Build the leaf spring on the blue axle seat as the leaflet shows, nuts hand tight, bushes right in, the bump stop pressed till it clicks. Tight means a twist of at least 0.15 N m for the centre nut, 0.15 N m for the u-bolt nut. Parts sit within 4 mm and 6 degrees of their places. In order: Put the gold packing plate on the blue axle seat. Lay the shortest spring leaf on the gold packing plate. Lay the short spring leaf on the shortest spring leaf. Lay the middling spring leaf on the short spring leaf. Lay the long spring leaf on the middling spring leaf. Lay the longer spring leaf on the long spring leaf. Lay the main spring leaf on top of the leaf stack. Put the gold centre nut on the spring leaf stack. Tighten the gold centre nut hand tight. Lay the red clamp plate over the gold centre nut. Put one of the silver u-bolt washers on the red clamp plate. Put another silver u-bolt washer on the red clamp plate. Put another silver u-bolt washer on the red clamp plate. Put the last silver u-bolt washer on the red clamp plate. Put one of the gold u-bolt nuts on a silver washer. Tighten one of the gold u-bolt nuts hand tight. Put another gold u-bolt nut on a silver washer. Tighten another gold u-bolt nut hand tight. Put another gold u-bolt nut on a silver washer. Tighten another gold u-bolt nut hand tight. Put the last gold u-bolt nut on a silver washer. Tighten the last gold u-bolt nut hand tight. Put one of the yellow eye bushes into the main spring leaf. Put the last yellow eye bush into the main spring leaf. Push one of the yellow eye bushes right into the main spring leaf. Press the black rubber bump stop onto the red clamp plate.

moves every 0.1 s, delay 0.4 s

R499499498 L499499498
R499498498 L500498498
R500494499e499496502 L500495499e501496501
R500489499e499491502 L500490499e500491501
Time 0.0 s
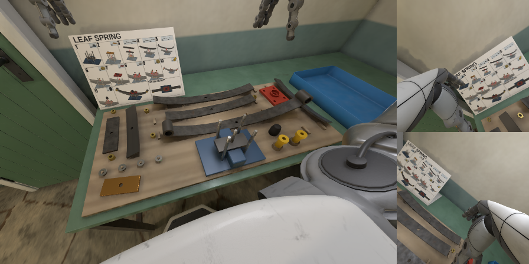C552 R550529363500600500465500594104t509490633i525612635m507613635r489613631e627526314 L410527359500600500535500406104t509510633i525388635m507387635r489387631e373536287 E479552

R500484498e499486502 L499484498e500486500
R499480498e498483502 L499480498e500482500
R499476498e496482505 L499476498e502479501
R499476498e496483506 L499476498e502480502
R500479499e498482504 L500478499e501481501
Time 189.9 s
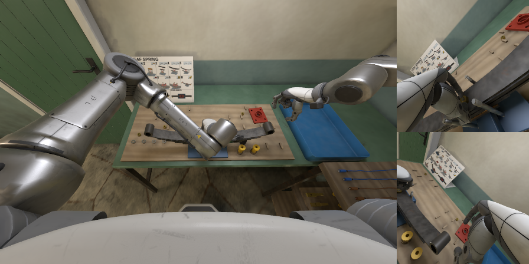C555 R586605347500600501465499594038t513513628i516589629m507547580r489543572e645516263 L510641341482598502512504401004t517464622i518434623m507452569r489455561e444558337 E500555

Lt502474488
Lt502474488
Lt501480492i504521489
Lt500493498i501508497
Lt500501500i499500500
Li499500500
Lt500501500i500499500
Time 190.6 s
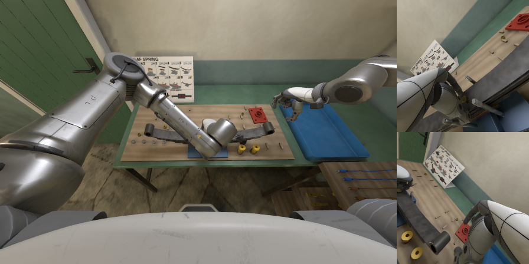C555 R586605347500600501465499594038t513513628i516589629m507547580r489543572e645516263 L510641341482598502512504401005t517464622i519434623m507451568r488453560e444557337 E500555

hold
Lt500503499i500498499
Lt499506500i499494500m500501503r500501503
Lt499506500i499494499m500501507r501503507
Li499496500m500502508r501503507
R497499499t499498502i500502502 L499498499i500499500m499500507r500502507
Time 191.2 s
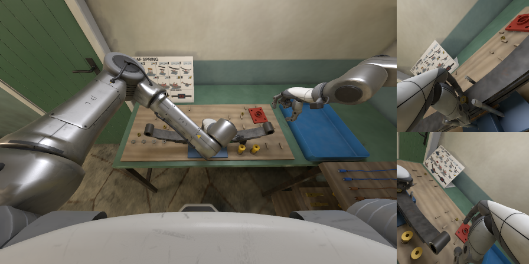C555 R586605347500600501465499594038t513513628i516589629m507547580r489543572e645516263 L510641341482598502512505401009t517467622i518432624m507451568r488453560e444557337 E500555

R492502502500503501500t499495505i500505505 L499491499t500501501m499500505e501491501
R484506505501506502500t498492505i500507505 L499482499t500503500i500498500r500500503
R473511510501510503500t498492503i500509503 L499473500t499506500i499495500m500500502
R464515513501513504500t498490501i500510501 L499468500t499509500i499492500
R458517516502515505500t498489500i500511500 L498460501t498510504i499490504
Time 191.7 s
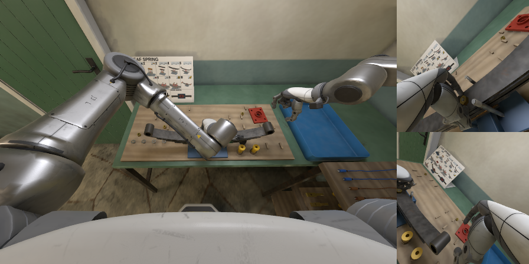C555 R585605347499600501466499594042t512510630i516592632m507547580r489543572e644516265 L510640341482598502512505401016t516472622i517426623m507453578r489457570e444556337 E500555

R455519518502517505500i500507500 L496457503499502499500t498511507i500490507e489469500
R453519518502517505500 L489470514498507497500t497511510i500490510
R452520518503518505500 L482489527497512494500t498509508i500491508
R451521518503518506500 L476508535496515492500t498511504i500490504
R451521518503518506500e460530551 L474518537496516491500t498510501i500489501e443510491
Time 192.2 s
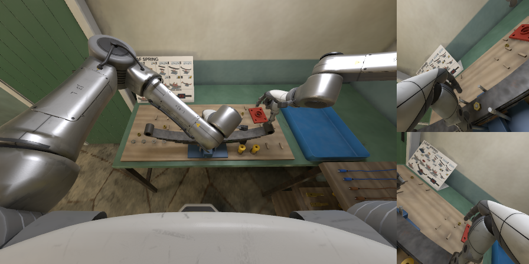C555 R567614355491600503489496599066t510495633i516608635m507547580r489543572e636518287 L510622342483599502511504401035t514485626i516414628m507453580r489456571e440544337 E500555

R453520518503518505500 L474523537496516491500t498511500i500489500e447514488
R454520517503517505500 L475523537497516491500i500492500e452514487
R453521517502517506500 L475523538497517491500t499505500
R453522517502518506500 L475524538496517491500t500502500
R453520518502518505500 L475523538496516490500
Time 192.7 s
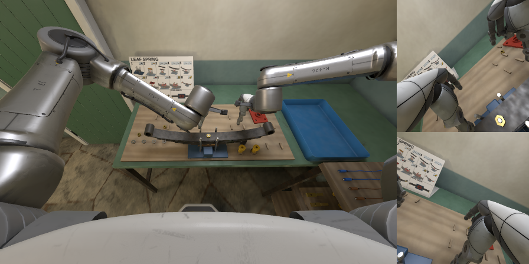C555 R543625365483598511522493597067t509494633i516608635m507547580r489543572e618532314 L501626359495600498486497401061t510501634i516395635m507453580r489456571e415544333 E500555

R453521518503518505500 L475524538496516490500
R453521517503517506500 L475524537496516491500e496502498
R456520516502517506500 L477523535497516491500e511492506
R466516512502514504500 L482517529498512492500e521485509
R476511509502510503500 L488512521499508494500e533479513
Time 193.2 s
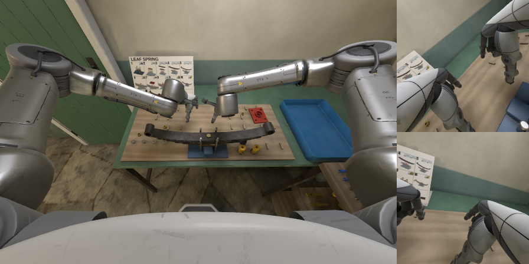C555 R519636376478595520552494585067t509494633i516608635m507547580r489543572e592550330 L489638379508599489457494410067t509506634i516392635m507453580r489456571e399549328 E500555

R481508507502507503500 L492512515499507496500e556468517
R482507506501507503500 L491508517500506497500e563473516
R479509507501508503500 L488505524501506497500e549496511
R471513511502511504500 L486510526499510495500e523532506
R467515512502512504500 L483517524497512495500
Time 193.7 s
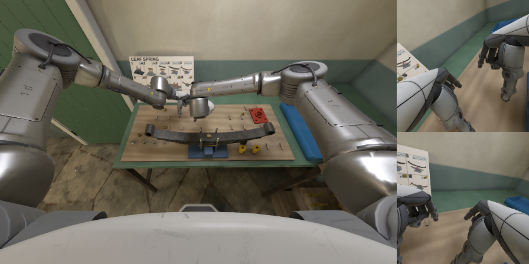C555 R502644383476593528570497571067t509494633i516608635m507547580r489543572e573562334 L482648392518597481438496422067t509506634i516392635m507453580r489456571e413540332 E500555

R471512510501510503500 L483517517496510496500
R482507506501507502500 L490511510498506497500
R493502502
L501499499500500499500
hold
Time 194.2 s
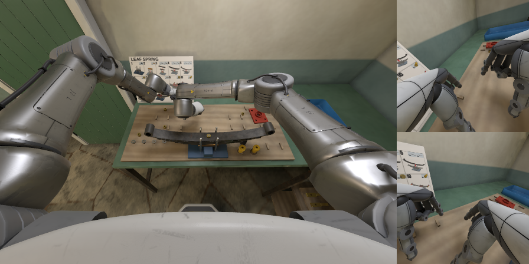C555 R488650389476591533582500558067t509494633i516608635m507547580r489543572e555571333 L474654404521595475426499433067t509506634i516392635m507453580r489456571e426552335 E500555

hold
hold
hold
hold
R502498499 L501498497
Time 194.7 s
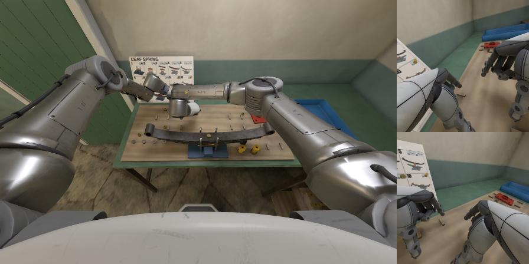C555 R485651390476591535583501555067t509494633i516608635m507547580r489543572e551572333 L473655406522594474424500435067t509506634i516392635m507453580r489456571e425558335 E500555

L502498497
hold
hold
hold
B501499498
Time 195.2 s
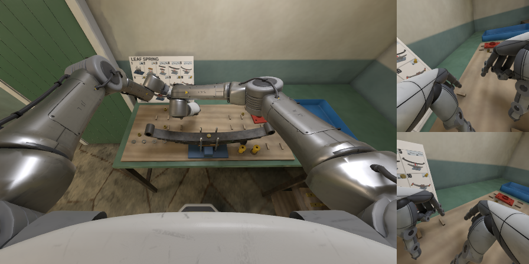C555 R485651390476591535583501555067t509494633i516608635m507547580r489543572e551572333 L473655406522594474424500435067t509506634i516392635m507453580r489456571e425557335 E500555

B503496489
B507492475
B512487460
B516482447
L503500499 B519477437
B520475430
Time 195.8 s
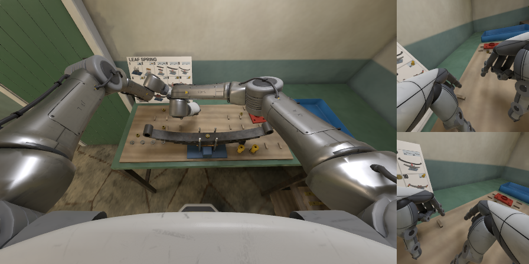C555 R486651390477591535583500555067t509494633i516608635m507547580r489543572e553572334 L474655406523594474424500435067t509506634i516392635m507453580r489456571e427558336 E500555

B521474426
R500497497 B521474425
B521475428
B519477434
B516480444
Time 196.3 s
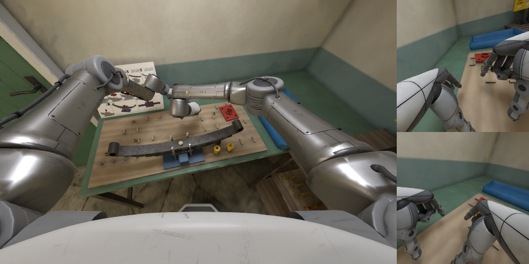C555 R486651390476591535583501555067t509494633i516608635m507547580r489543572e552572332 L474655405522594474424500435067t509506634i516392635m507453580r489456571e426557334 E500555

B513484456
B509490470
B504495485
hold
hold
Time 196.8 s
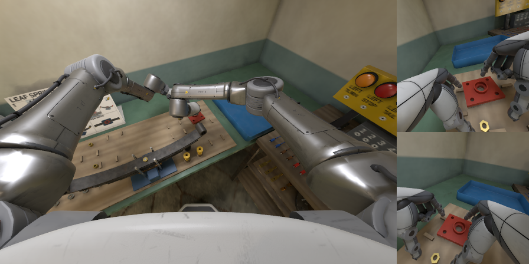C555 R485651389476591535583501555067t509494633i516608635m507547580r489543572e550572332 L473655405522594474424499435067t509506634i516392635m507453580r489456571e424557334 E500555

hold
hold
hold
hold
hold
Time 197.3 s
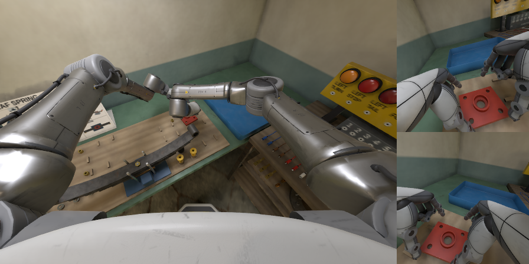C555 R486651390476591535583500555067t509494633i516608635m507547580r489543572e552572333 L473655406522594474424500435067t509506634i516392635m507453580r489456571e426557335 E500555

hold
R501504499 L501501498
R502510499 L502504498
R502516499 L502506498e502518498
R503519499 L502507498e502520498
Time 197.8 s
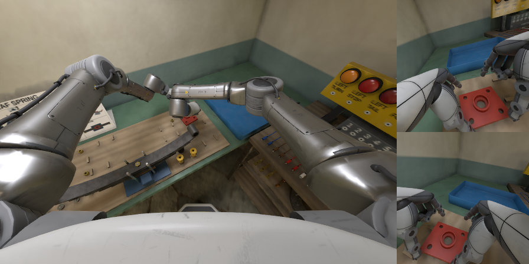C555 R485651390476591535583501555067t509494633i516608635m507547580r489543572e551572333 L473655406522594474424500435067t509506634i516392635m507453580r489456571e426557335 E500555

R502518498 L501506498e503518498
R501513498 L502505498e505517498
R501506498 Le504513498
L501500497
hold
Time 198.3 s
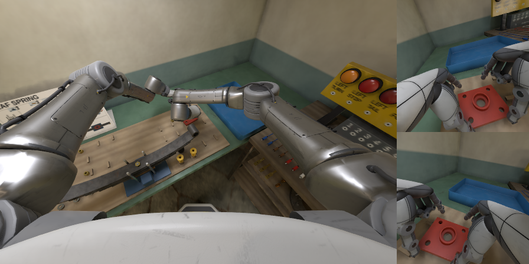C555 R486659390476591535583501555067t509494633i516608635m507547580r489543572e550577331 L474659406522594474424500435067t509506634i516392635m507453580r489456571e426562334 E500555

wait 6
R502499499
hold
hold
hold
R501504499 L500504497501501501500
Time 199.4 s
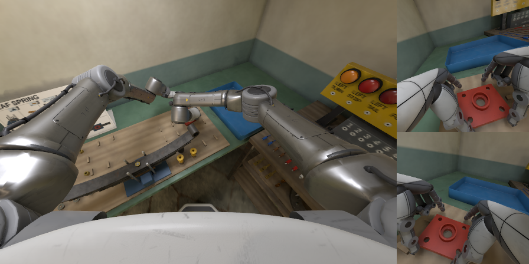C555 R486661390476591535583501555067t509494633i516608635m507547580r489543572e549578331 L474660406522594474424500435067t509506634i516392635m507453580r489456571e425564334 E500555

R501509500501501501500 L500509497
R500511499 L500511497e504525496
R500510499 L500509498
R501506499 L500506497
Rt500503500i500497500 Lt500499500i500502500
R501500498t501506500i500494500 L500499497t501495500i500506500
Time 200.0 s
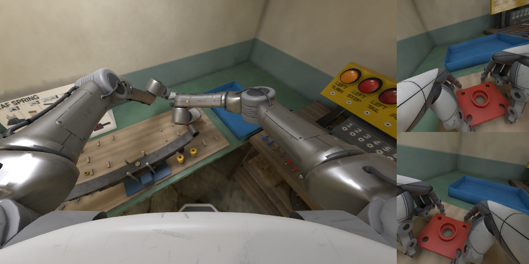C555 R486664390476590536584501554067t509494633i516608635m507547580r489543572e548580330 L474663406521594474424500435067t509506634i516392635m507453580r489456571e426568333 E500555

Rt501506500 L500500498
Rt500502500i500495500 L500500498t501496500i500505500
Rt500510501i500491501m500500499r500500499 Lt500499500i500502500
Rt501527501i501474501m500500497r500500497 Lt500483502i500518502m500500498r500500499
R501500499t503544497i503459497m500500496 Lt502466500i502534500m500500496r500500497
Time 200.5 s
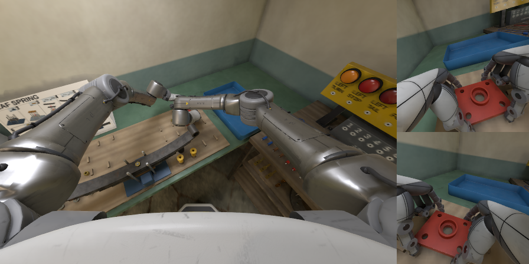C555 R486666390476590536584501555061t510498633i516603635m507547580r489543572e548581330 L474665406521594474424500435061t510502634i516396635m507453580r489456571e426571333 E500555

Rt503548495i503455495r500500497 Lt503453496i503546496
Rt503549494i503454494m500500497r500500497 Lt502454495i503545495m500500497r500500497
R500499499t503548494m500500497r500500497 L501498497t503455495i503546495m500500497r500500497e501509498
R501495499t503548494m500500497r500500497 L500493497t503455495m500500497r500500497e497505499
R501489499t503547494m500500497r500501497 L500488497t502455495m500500497r500500497
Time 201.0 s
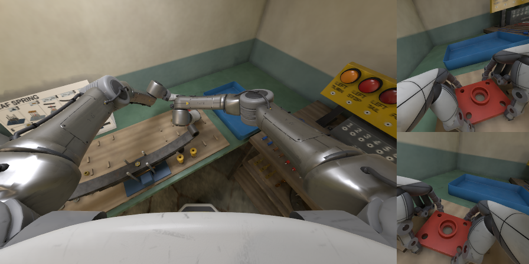C555 R486666390475590535584501554058t510499634i516601635m507547577r489543568e548581330 L474665406521594475424500435058t510500634i517399636m507453577r489456569e426571333 E500555

R501485500t503547494m500500497r500501497 L501483497t502456495m500500497r500499497
R501483499t503548493m500500497r500501497 L501482496t502456495m500500497r500499497
R501483497t503547493m500500497 L501484495t502456495m500500497r500499497
R502484498500499500500t503547494m500501497r500501498 L501485495t502456495m500499497r500499498
R503486498500498500500t503547494 L501487495500498499500t502456495
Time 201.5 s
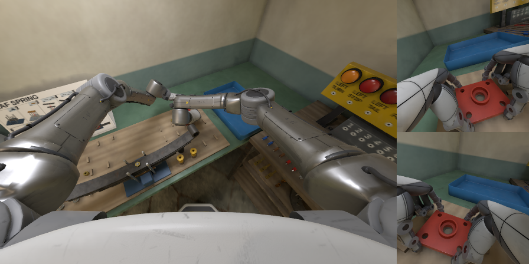C555 R486664389476590535584501555057t510500634i515601635m507547572r489544563e549579330 L474662405521594475424500435057t510499634i517398636m507453572r489456564e424568332 E500555

R504487497500498500500t503547494i505453494m500502499r500502499 L501488494t502456495r500498499
R504487495500498500500t502547494 L502488493500498500500t502456495
R504487495500498500500t502547494 L502487492500497500500t502456495
R504487495500497500500t502547494 L502487492500497500500t503456495
R503487495500497499500t502547494 L502488492500497500500t503456495
